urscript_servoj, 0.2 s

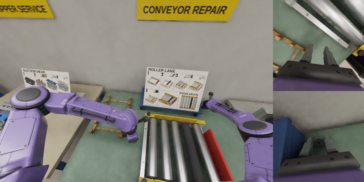R joints 84 47 46 42 -14 -13 142, 703 -554 21, 73 -8 -68, -11 -99 0, 41. L joints 104 31 71 129 -68 -81 -131, 331 30 131, 3 -10 -99, -95 -32 0, 38. Torso joints 766. Base. Camera 133 3 686, 72 3 -69, 4 -100 0
servoj([1.4578, 0.8166, 0.8005, 0.7357, -0.2388, -0.2234, 2.4855]) # right
rq_move(143) # right
servoj([1.8073, 0.5433, 1.2368, 2.2555, -1.1882, -1.4062, -2.2943]) # left
rq_move(153) # left
set_torso([0.766])
set_base([0.000, 0.000, 0.0000])

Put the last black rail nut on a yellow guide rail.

servoj([1.4585, 0.8147, 0.7964, 0.7359, -0.2410, -0.2188, 2.4856]) # right
set_base([0.000, 0.000, 0.0001])
